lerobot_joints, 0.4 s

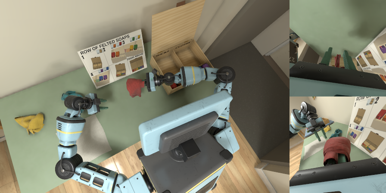R joints 141 43 -115 112 1 0 105, 562 -18 1004, 40 88 -28, 89 -44 -11, 4. L joints 111 48 -65 87 -64 90 -62, 543 204 958, -14 -60 -79, 97 -23 0, 36. Torso joints 338. Base. Camera 268 181 1868, 21 -23 -95, -49 -87 10
{"right_j1.pos": 140.6, "right_j2.pos": 42.5, "right_j3.pos": -115.1, "right_j4.pos": 112.2, "right_j5.pos": 0.6, "right_j6.pos": 0.2, "right_j7.pos": 104.5, "right_grip.pos": 4, "left_j1.pos": 111.4, "left_j2.pos": 48.0, "left_j3.pos": -65.2, "left_j4.pos": 87.5, "left_j5.pos": -63.9, "left_j6.pos": 89.5, "left_j7.pos": -61.6, "left_grip.pos": 32, "t1.pos": 338.5, "forward.pos": 0.0, "left.pos": 0.0, "turn_left.pos": 0.0}

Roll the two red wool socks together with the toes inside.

{"right_j1.pos": 140.5, "right_j2.pos": 44.3, "right_j3.pos": -114.4, "right_j4.pos": 112.8, "right_j5.pos": -7.0, "right_j6.pos": 0.2, "right_j7.pos": 95.8, "right_grip.pos": 5, "left_j1.pos": 111.4, "left_j2.pos": 48.0, "left_j3.pos": -65.2, "left_j4.pos": 87.5, "left_j5.pos": -64.0, "left_j6.pos": 89.5, "left_j7.pos": -61.6, "left_grip.pos": 32, "t1.pos": 338.5, "forward.pos": 0.1, "left.pos": -0.2, "turn_left.pos": 0.0}
